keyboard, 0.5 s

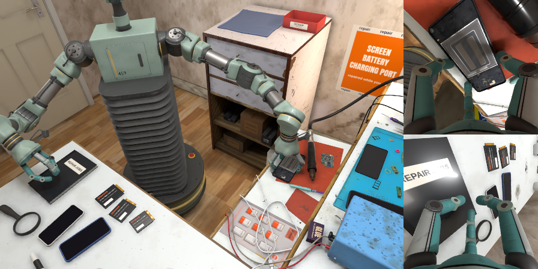R -600 737 648, 62 74 -27, -1 -33 -94, 25, tips 0 -21 147, 17 10 147, -17 10 147. L 258 877 749, 1 100 0, 79 -1 -61, 77, tips 0 59 146, 32 -25 145, -31 -25 145. Camera 891, -6 67 74, 100 8 0

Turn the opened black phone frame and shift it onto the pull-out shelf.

L> a1 r10 w2 x34 index 4 2 0 middle -4 2 0
